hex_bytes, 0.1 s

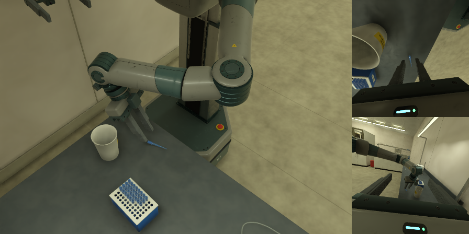R -332 504 858, 68 7 -73, -73 -5 -68, 128. L -93 776 583, 38 91 -16, 38 0 92, 36. Camera 825, 0 77 64, 100 -1 0

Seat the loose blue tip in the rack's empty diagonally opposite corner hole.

80080080080080080000081080485B800800800C69
